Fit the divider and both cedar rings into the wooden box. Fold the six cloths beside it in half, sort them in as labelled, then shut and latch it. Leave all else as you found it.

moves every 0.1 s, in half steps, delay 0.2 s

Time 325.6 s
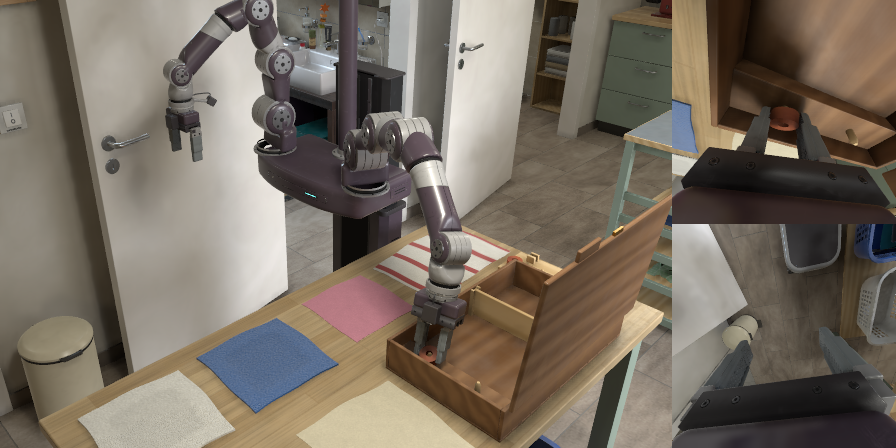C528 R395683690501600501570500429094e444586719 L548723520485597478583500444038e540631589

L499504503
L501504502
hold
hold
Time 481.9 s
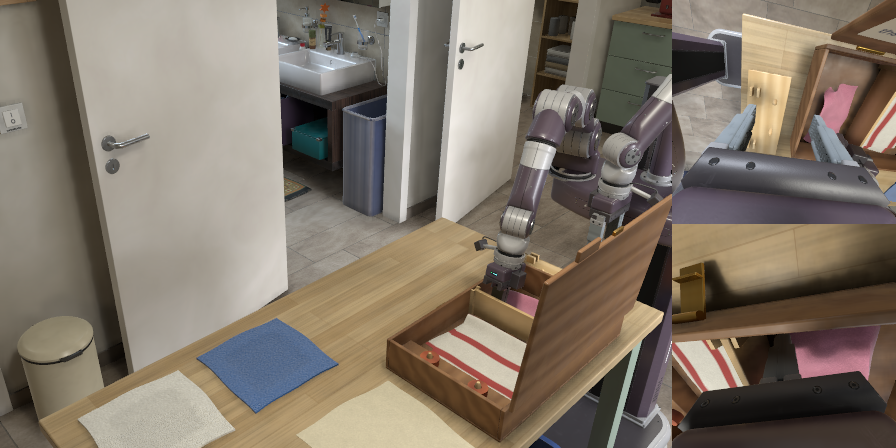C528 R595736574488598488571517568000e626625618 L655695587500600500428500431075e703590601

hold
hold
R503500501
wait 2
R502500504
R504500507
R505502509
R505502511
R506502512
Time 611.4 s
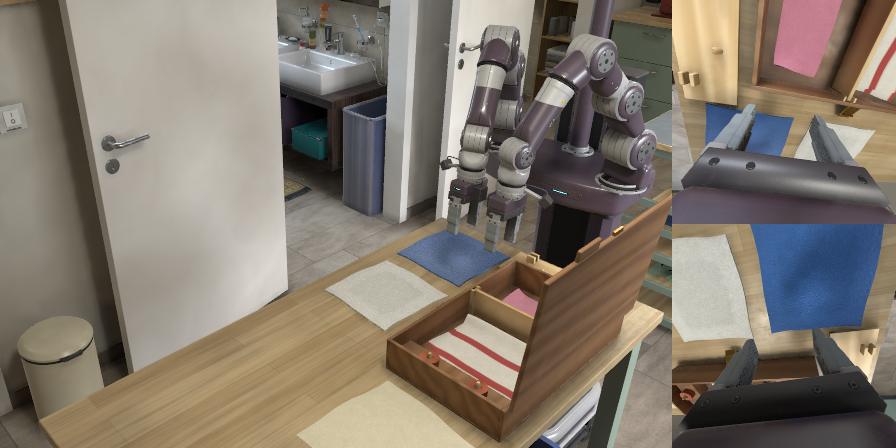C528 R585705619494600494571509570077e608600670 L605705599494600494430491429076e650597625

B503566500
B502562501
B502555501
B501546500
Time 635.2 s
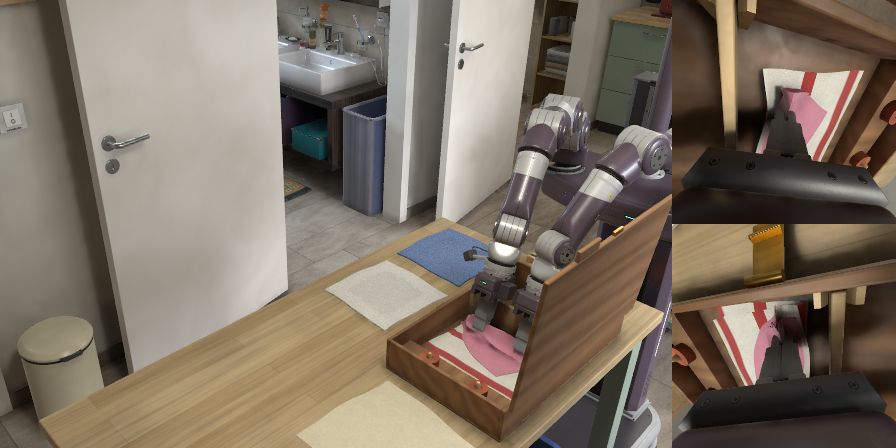C528 R582733555478595479569531566004e621637617 L600731535478595478431469434003e659633576

hold
hold
hold
hold
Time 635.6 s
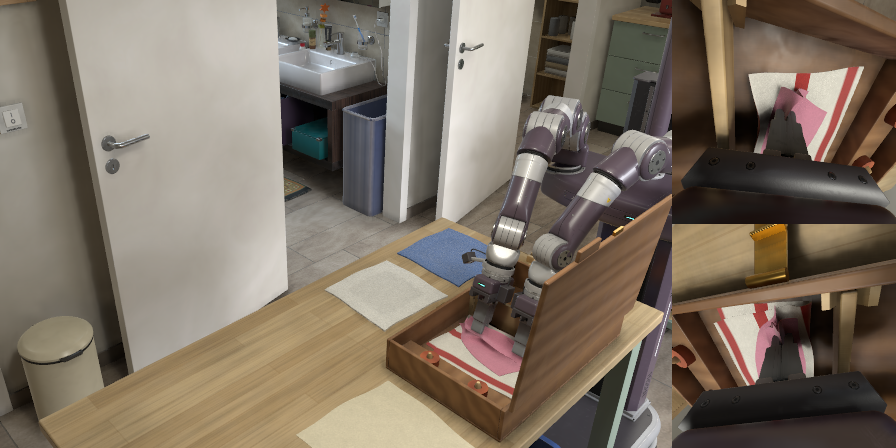C528 R581733555478595479569531566004e621637617 L600732535479595479431470434003e659634576

R501500502502500499510 L500500500500500500506
R500498500502500499505 L499498498
R496498497500500500510 L498496496500500500509
R496496496 L496496497
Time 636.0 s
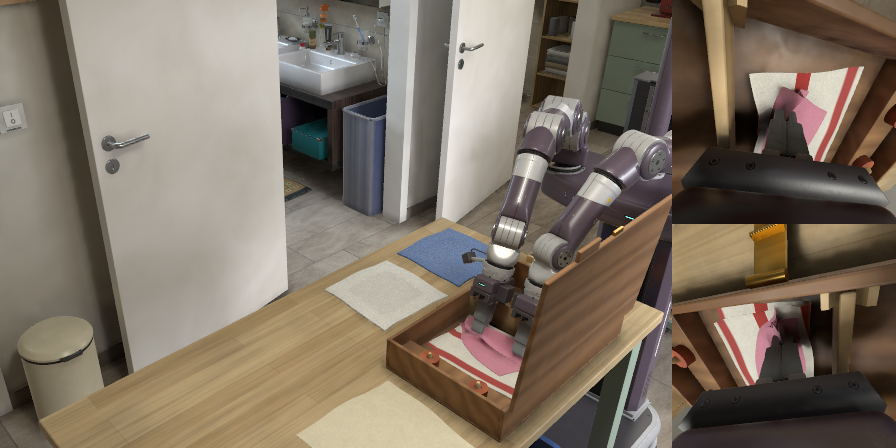C528 R581734555478595480569530566014e621637616 L600733535479595479431470434007e659634576

R496496497500500500512 L496496497498500501510
R496496496498500501500 L494496496
R493496495496500502510 L493494495499500503510
R492494493 L495496494497500504500
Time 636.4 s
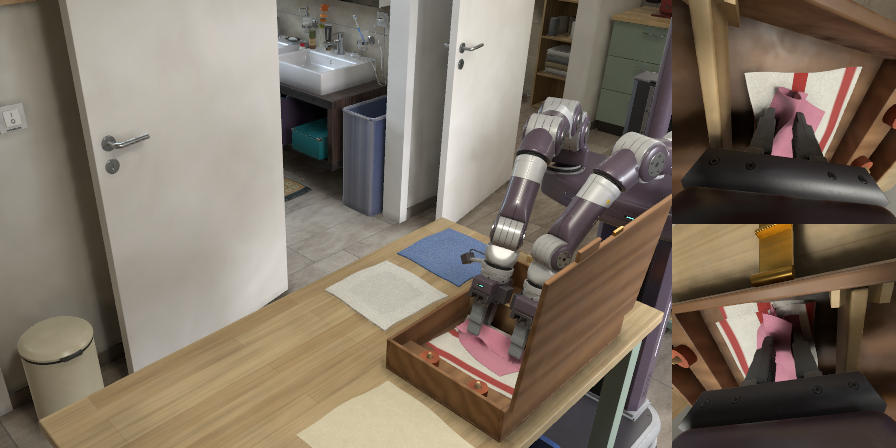C528 R580733554478595479569530566027e621638616 L599732534478595479431470434026e658635575

R493494495499500503510 L494496492497500504510
R493494495497500504500 L492496493
R495492494 L493492495496500502500
R496482497496500502500 L496482497496500502500
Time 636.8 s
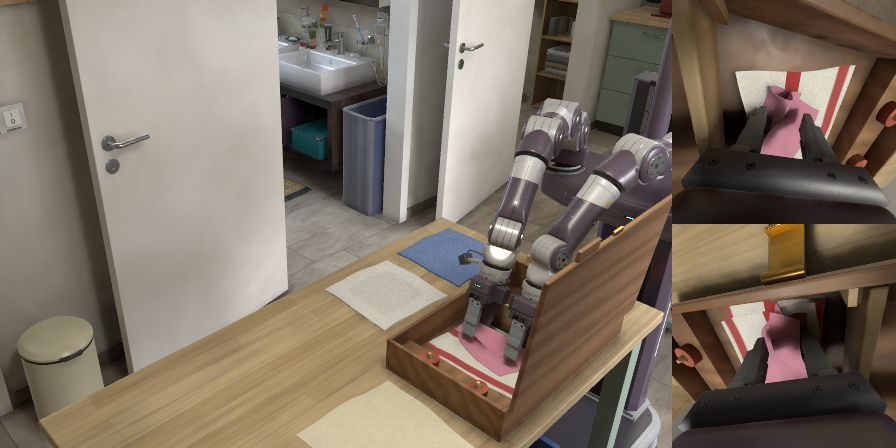C528 R578733552477595478568532566047e620639616 L597732532477595478432468435046e658636575

R500470500 L500468500
R501464502499500503500 L504462503499500503500
R504462503499500503506 L504462503499500503507
R504456504497500504500 L504458504497500504500
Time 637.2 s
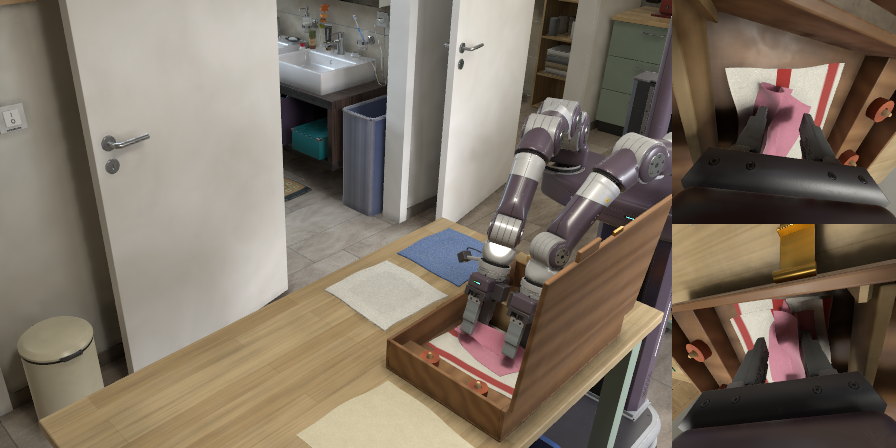C528 R577729551476594476568534565047e621636617 L596728531476594476432466435046e659632575

R506452508497500504506 L507450505496500502513
R507448510497500504500 L508448507496500502500
R508446512496500502507 L508446507497500504506
R507446510496500502500 L508446507497500504500
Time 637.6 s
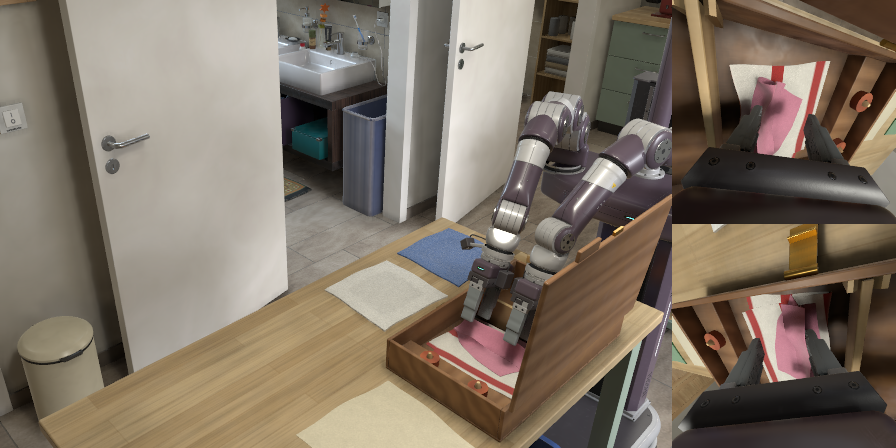C528 R578719552473593475567537565059e623628620 L597718532474593474433463436059e662625577

R506450508497500504500 L510450506497500504500
R504470504 L507468505
R502488504
hold
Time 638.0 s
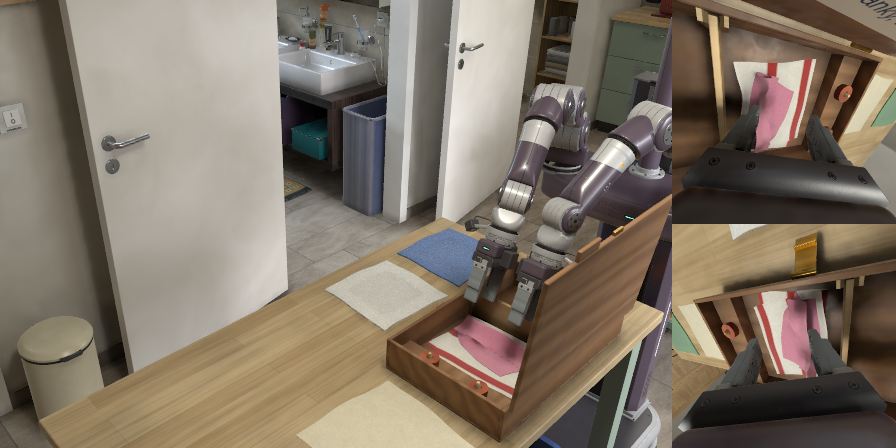C528 R579709553471592472566540564066e625621623 L598708533471592472434460437065e665617580

hold
R510516511504506494476 L505518509504506494477
R519532520508512489460 L508536516510510488460
R522540525512514487470 L509546518512514485473
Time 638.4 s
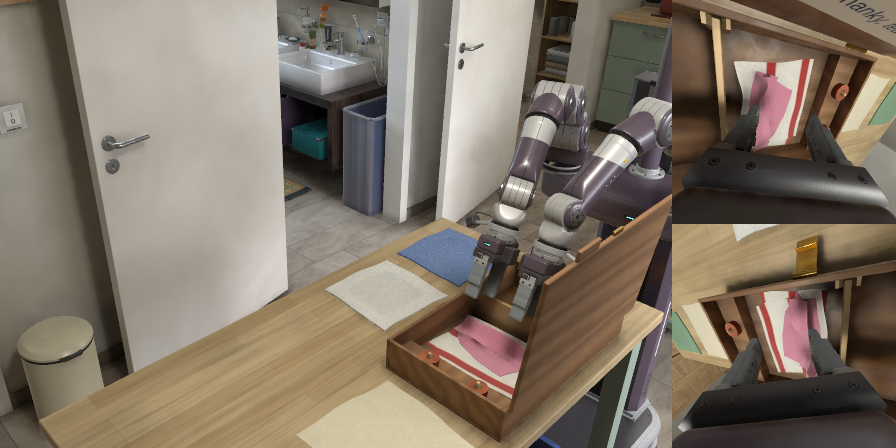C528 R579709553471592473566539564064e625621622 L598708533471592473433461437061e665618579

R520540521512512487485 L510546515512514487486
R514538515510508488500 L508542512509508491500
R509536509507504492496 L505536506505502493495
R504534504504500494500 L504534504504500494500
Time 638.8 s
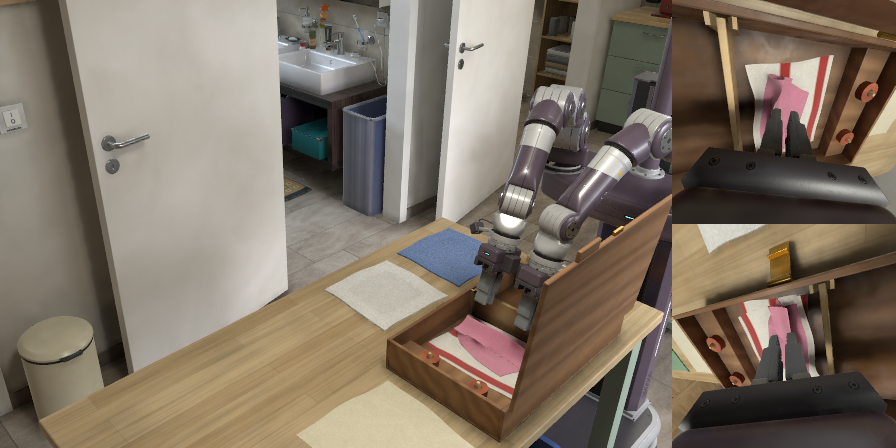C528 R583718558478596483575528560011e624626620 L600718536478596483424473441011e662625577

R503532501504500494500 L504534503504500496500
R500524500 L500526500503500496500
R496516497 L496514496
R494510496 L496508496
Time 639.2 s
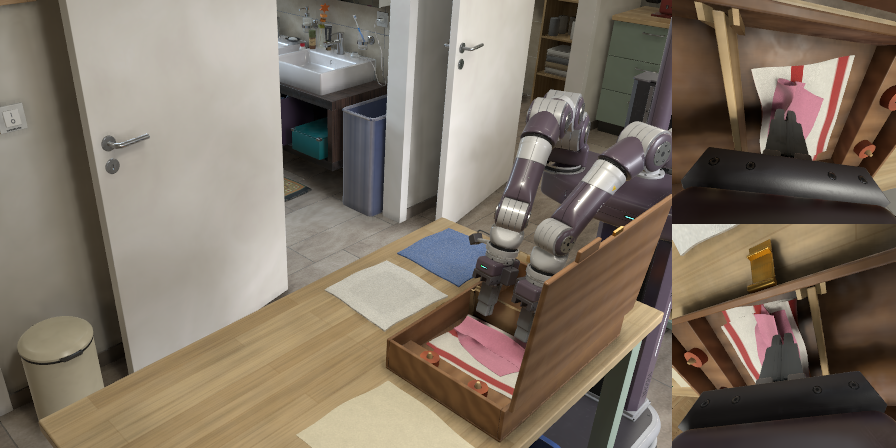C528 R584725558483598486577522560004e622632618 L600725537483598487423478440003e660632575

R494508496 L496508496
R493508495 L493508495
R492506493 L492508493
R491506491 L491506491
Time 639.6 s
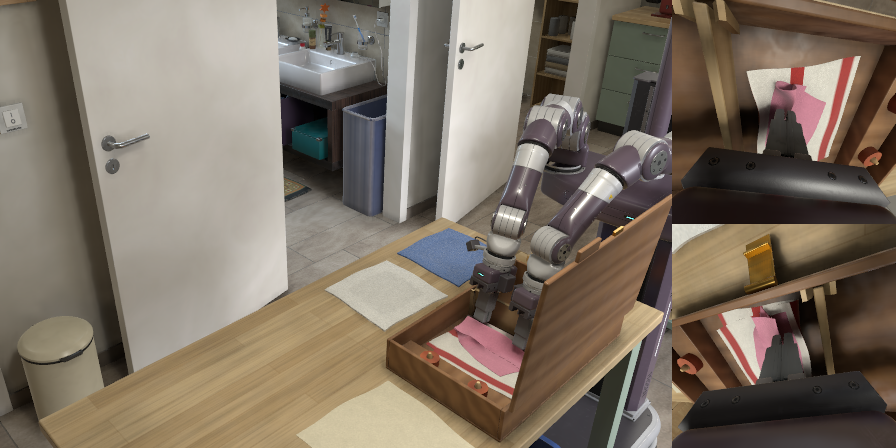C528 R582728557483598486577522560004e621635617 L599728535483598487423478440003e659635574

R491506491 L492506493
R492506493 L492506493
R492506493 L491506491
R492508493 L491508491
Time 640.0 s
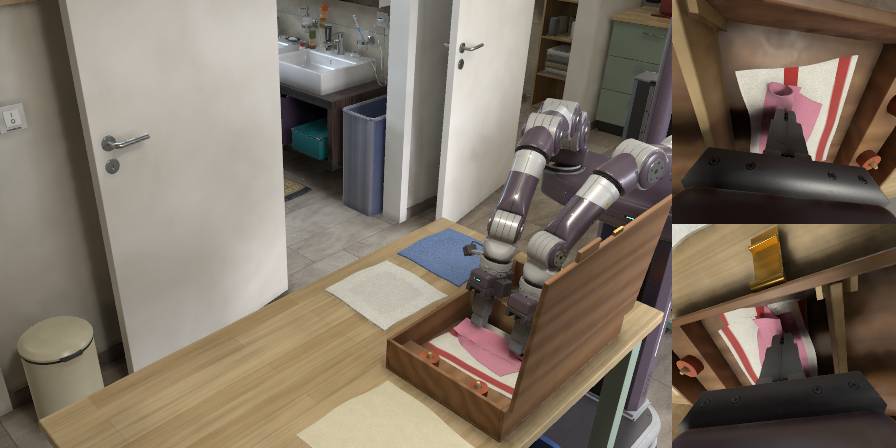C528 R580730555483598486577522560004e620639616 L597730533483598487423478440003e658640573

R491508491 L494508492
R492506493 L495506494
R493506495499500503500 L493504495499500503500
R492504493497500504500 L492504493497500504500
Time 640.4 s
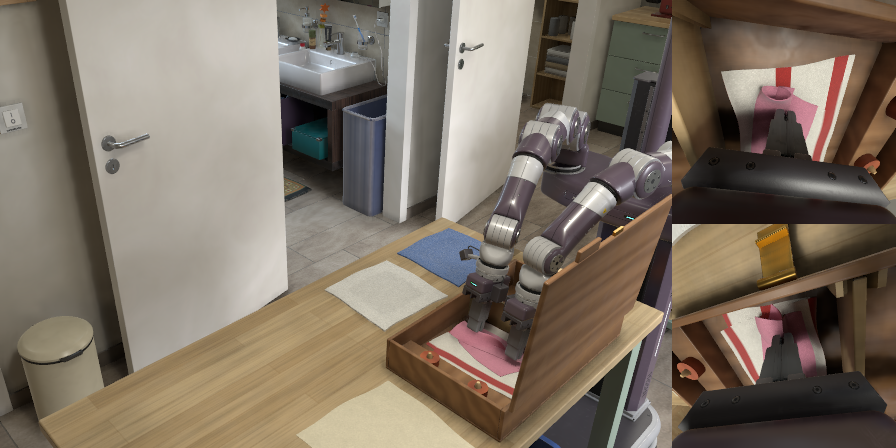C528 R578731553483598486577522560004e619644615 L595732531483598487423479440003e657644573

R495504494 L494502492
R495502494 L495502494
R496502496 L496502496
R494500496 L496500496
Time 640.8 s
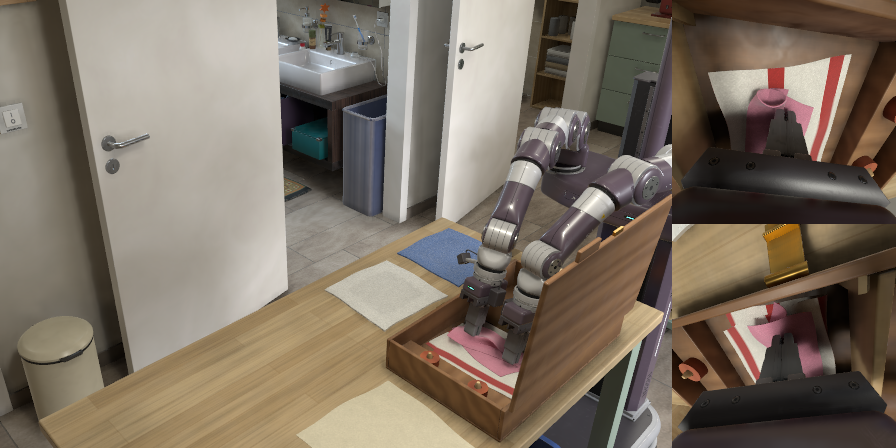C528 R576733551481597486577524559004e618647614 L593733529482597486423477440003e656648572

R494498496498500501505 L496496496498500501505
R497486499 L497484499499500503500
R501474502497500504500 L500472500497500504503
R501466502496500504500 L501466502497500504500
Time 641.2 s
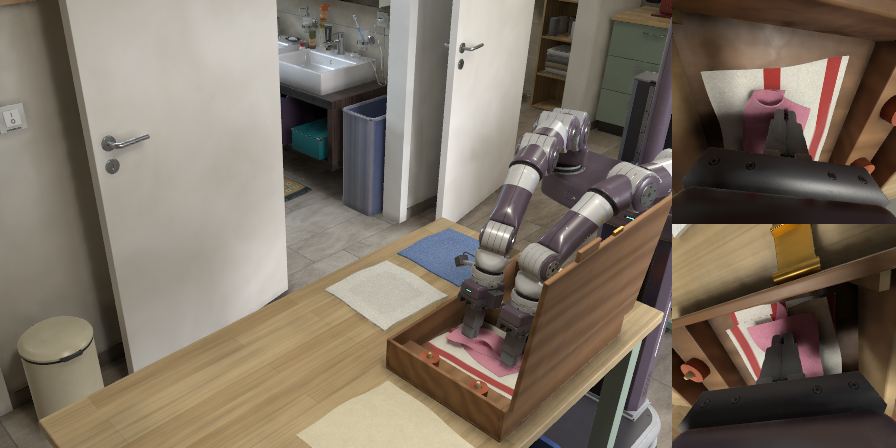C528 R575733550481597485577524559007e618649614 L591733528482597485423476440006e656650572

R504462503496500504521 L502464504496500504519
R505454506496500506500 L505454506495500507500
R509444509494500510518 L509444509493500508519
R511438512492500511500 L513438512494500510500
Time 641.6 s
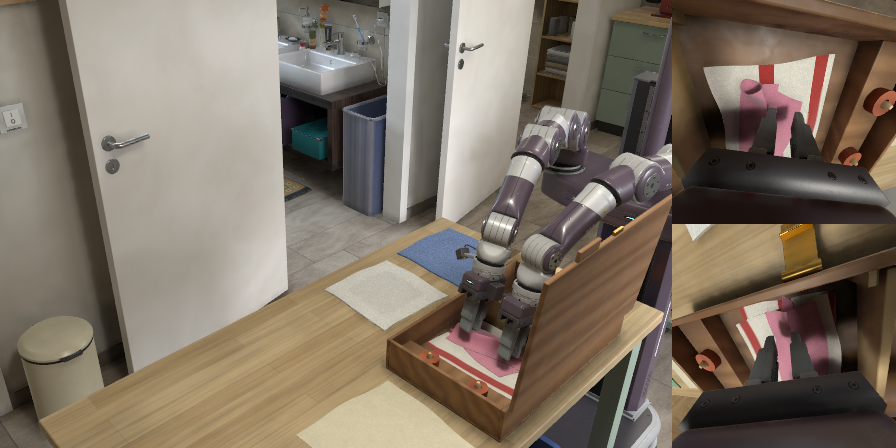C528 R575726550478596482576528559028e619640616 L591726528478596483424472441028e658640573

R512438514492500511519 L513438513494500510518
R511440512494500510500 L510438511491500509500
R510444511493500508500 L508444512493500508500
R506464508 L506464508496500504500
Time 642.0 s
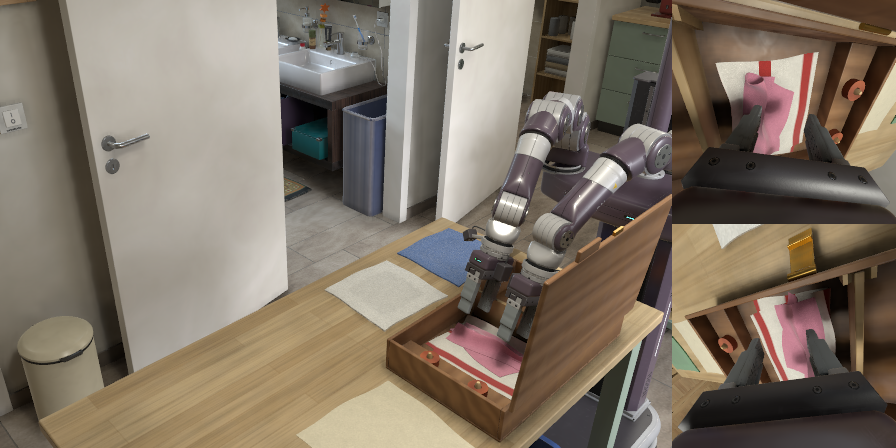C528 R577714552471593477573537557066e624626620 L593714530471593478427464443065e662625576

R504486504
hold
L500498500
R504496504500500500503 L505496506500500500504
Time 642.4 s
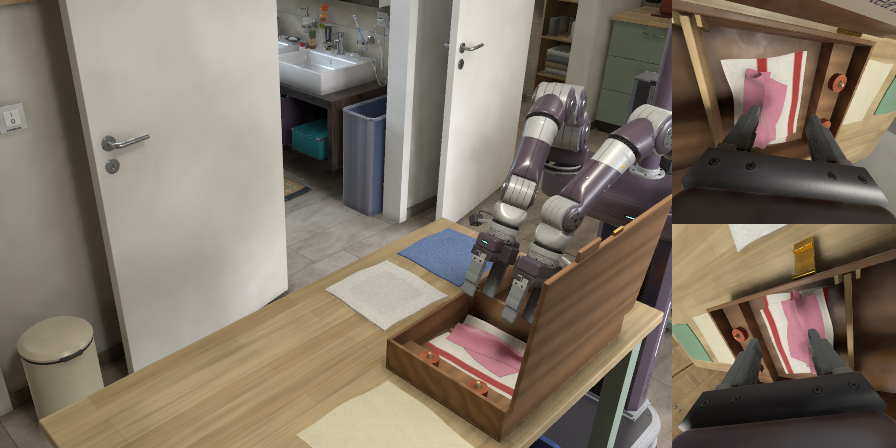C528 R578707553468591475572541556066e625622622 L594708531469592475428460444065e664621578

R523492528504498496500 L525492528504498496500
R544488552509496491503 L547490553509496491500
R552486563510496488500 L556486566510496488503
R552488568510496488503 L557488568510496488506
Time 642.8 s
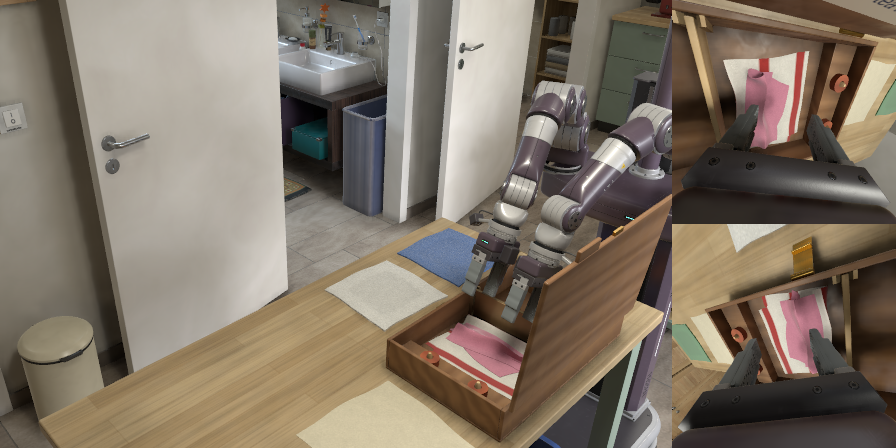C528 R580707556471593476573538558072e627617625 L597707534471593477427463442069e666616580

R548492568512494487500 L553492569512496487500
R544494570512494487500 L550496571511496486500
R538496575512496487500 L542496575509496487500
R534498579510496488503 L536498580510496488500
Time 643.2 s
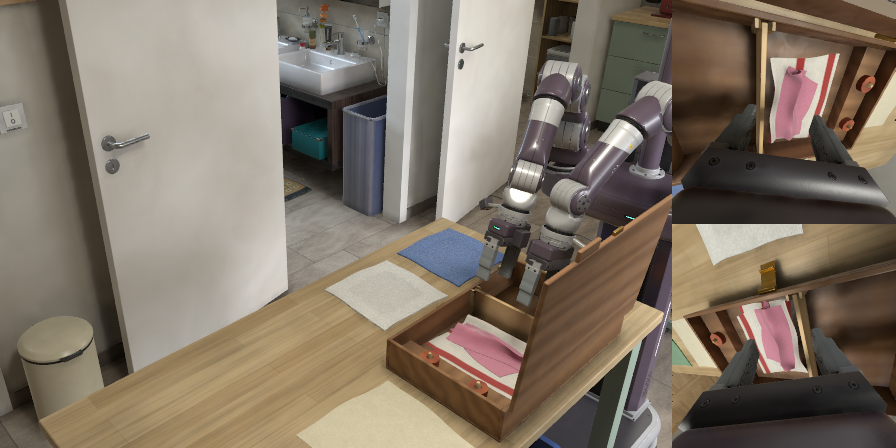C528 R591705570479596482573528563075e630608632 L609705549479596483427473438075e670608586

R528502582508496489500 L532502585511496490500
R523504585509496491500 L528504587509496491503
R521506586511496490500 L524504587509496491500
R519506587511498490500 L522506588511496490500
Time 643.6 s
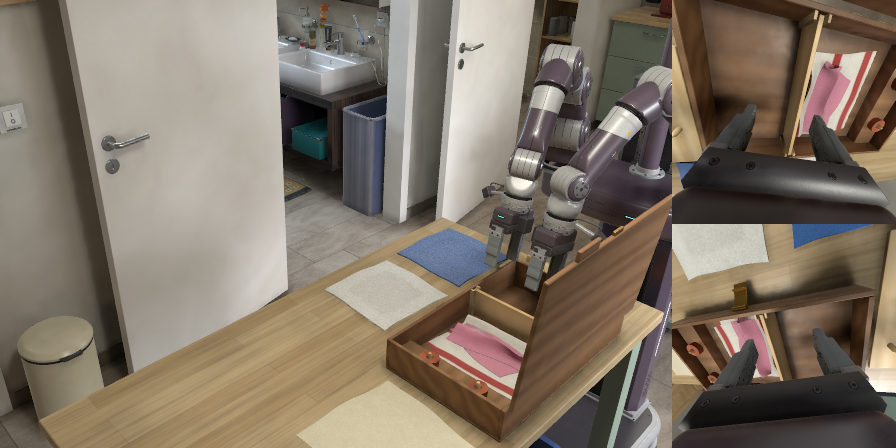C528 R597705586487598487573519566078e632601640 L616705565487598488427482434075e672603594

R516508584509498491500 L518508585511496490500
R512510581509496491503 L516508584509498491500
R507512580508498494500 L509512580507498492500
R501514578506500495500 L505514576506500495500
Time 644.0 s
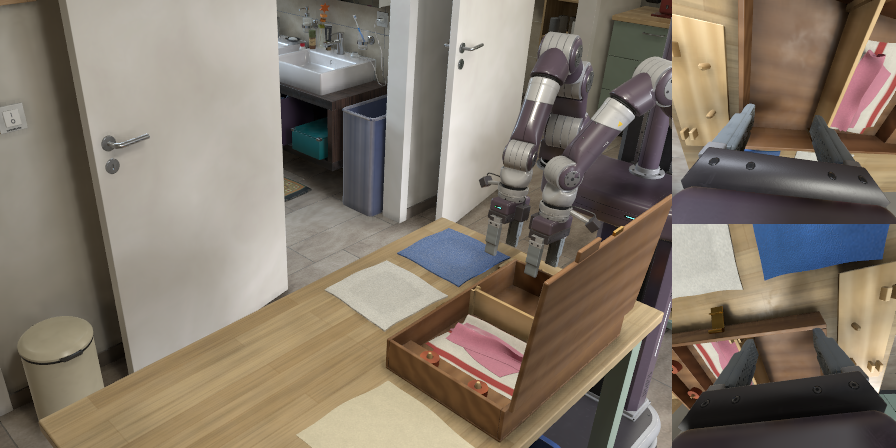C528 R600706603493600493572510569080e632597647 L620707583494600494428491431078e671601601

R497516573506500495500 L499516572506500495500
R495518570506500495500 L496516572506500495500
R491518567507500496500 L494518568506500495500
R491516563505500497500 L494518564505500497500
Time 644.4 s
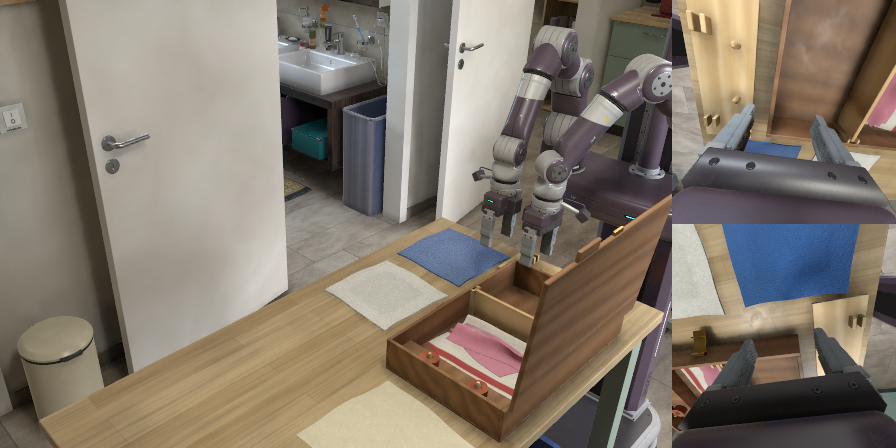C528 R600710619498600497572504569081e629596653 L620710598498600497428497431078e668603608

R497510542 L496510540
L501502515
hold
hold
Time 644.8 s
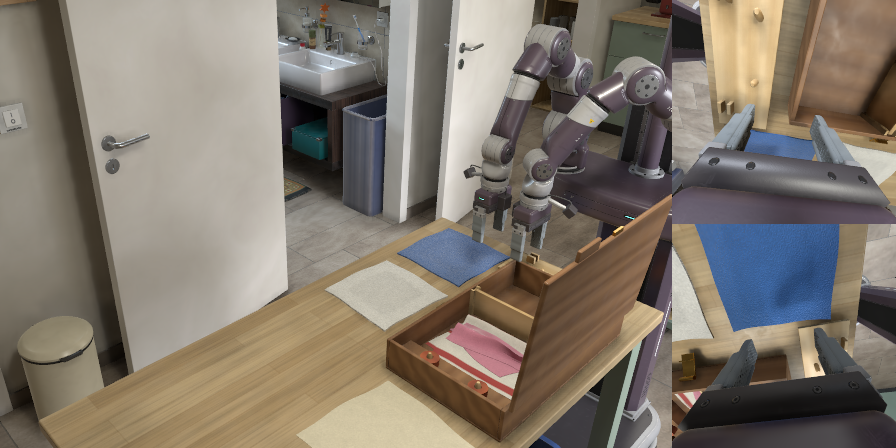C528 R599713630500600499572500569081e627596655 L619713609500600500428500431078e666605612

hold
hold
B500496500
B500485499
